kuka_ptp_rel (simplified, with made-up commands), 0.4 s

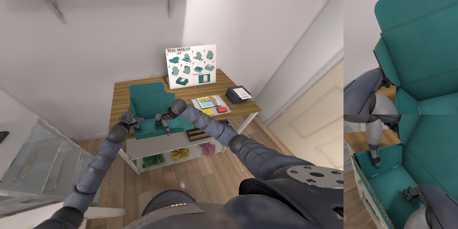R joints 35 25 -45 101 43 -79 26, 495 -55 851, -26 10 -96, 87 45 -19, 96, tips 15 -7 123, 21 106 124, 4 107 125, -13 107 121, -28 104 102. L joints 17 19 -34 109 -5 -61 58, 574 86 882, 37 -28 -89, -93 -18 -32, 96, tips 17 9 123, 19 -104 124, 4 -106 125, -13 -107 121, -28 -104 102. Torso joints 716. Base. Head -14 50. Camera 120 -18 1424, 63 -16 -76, -24 -97 0

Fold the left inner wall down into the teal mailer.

R: PTP_REL {A1 -0.03, A2 0.04, A3 0.01, A4 0.07, A5 0.00, A6 0.00, A7 0.02}
R: GRIP(95.8)
R: SET_middle({middle_x 0.9, middle_y -0.4, middle_z -0.2})
L: PTP_REL {A1 0.18, A2 -0.19, A3 -0.08, A4 0.08, A5 -0.22, A6 -0.74, A7 -0.23}
L: GRIP(83.8)
L: SET_thumb({thumb_x -1.2, thumb_y -0.1, thumb_z 0.7})
L: SET_index({index_x 0.5, index_y 6.9, index_z 2.8})
